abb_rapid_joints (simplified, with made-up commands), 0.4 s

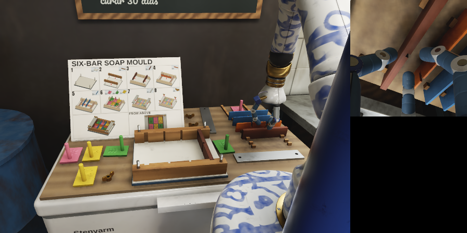R joints 2 38 -18 101 17 43 -30, 517 -129 923, 0 0 -100, 100 1 0, 34, tips 0 -25 146, 22 12 147, -22 12 147. Torso joints 586. Base. Camera -184 301 1336, 88 -11 -46, -12 -99 1
MoveAbsJ [2.0,38.5,-18.4,101.4,17.2,42.7,-29.9], v10, fine, tool0;
g_MoveTo 34.1;
Set_thumb [0.0,-25.1,146.2];
Set_index [21.5,12.4,147.0];
Set_middle [-21.9,12.5,146.8];
Set_torso [585.6];
Set_base [0.0,0.0,0.0];

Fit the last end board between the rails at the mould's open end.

MoveAbsJ [2.9,41.2,-17.2,101.7,18.2,39.7,-30.7], v80, fine, tool0;
g_MoveTo 11.2;
Set_thumb [0.0,-15.0,145.8];
Set_index [11.8,6.8,145.6];
Set_middle [-11.7,7.0,145.5];
Set_base [-0.1,0.1,0.0];
